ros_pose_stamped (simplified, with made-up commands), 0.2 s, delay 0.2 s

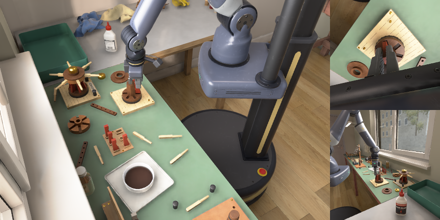R 416 105 90, 0 -12 -99, -2 99 -12, 8. Base. Camera 302 968 833, 1 -70 -72, -100 -2 1
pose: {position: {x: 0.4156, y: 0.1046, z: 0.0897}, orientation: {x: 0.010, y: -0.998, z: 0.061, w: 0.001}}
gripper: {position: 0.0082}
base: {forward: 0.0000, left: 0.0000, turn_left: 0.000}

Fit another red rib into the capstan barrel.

pose: {position: {x: 0.4165, y: 0.1044, z: 0.0860}, orientation: {x: 0.023, y: -0.998, z: 0.062, w: 0.001}}
gripper: {position: 0.0000}
base: {forward: 0.0000, left: 0.0001, turn_left: 0.000}
